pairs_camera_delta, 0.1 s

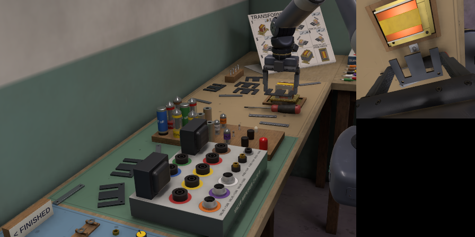R 367 -105 1427, 6 93 37, 89 12 -44, 95. Base. Camera 1329, -7 -93 -37

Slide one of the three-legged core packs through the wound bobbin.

position x=+1 y=+2 z=+3 grip=-9 | base forward=+0 left=+0 turn_left=+0.0
